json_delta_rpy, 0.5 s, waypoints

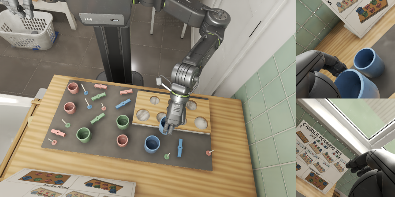R 492 -25 508, 10 -6 -99, 97 -23 11, 81, tips 13 -10 103, 18 89 104, 3 90 105, -11 90 102, -24 88 86. L 599 275 116, 1 1 -100, -98 22 -1, 50, tips 13 -10 105, 21 -73 105, 5 -72 105, -8 -34 48, -18 -34 43. Base. Camera 822 157 713, -48 7 -87, 3 100 6

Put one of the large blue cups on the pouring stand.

{"right": {"position": {"x": -0.2, "y": -0.1, "z": 0.1}, "rotation": {"roll": 0.0, "pitch": -0.1, "yaw": 0.0}}, "left": {"position": {"x": -66.3, "y": -88.6, "z": -15.7}, "rotation": {"roll": -0.5, "pitch": 0.7, "yaw": -2.3}, "grip": 0.44, "thumb": {"thumb_x": 2.8, "thumb_y": -33.3, "thumb_z": -9.1}, "index": {"index_x": -1.8, "index_y": 18.9, "index_z": -2.1}, "middle": {"middle_x": -0.3, "middle_y": 17.9, "middle_z": -4.0}, "ring": {"ring_x": -1.0, "ring_y": -0.9, "ring_z": -0.9}, "little": {"little_x": 0.1, "little_y": -0.5, "little_z": -0.5}}, "base": {"forward": 0.2, "left": -0.6, "turn_left": 0.1}}
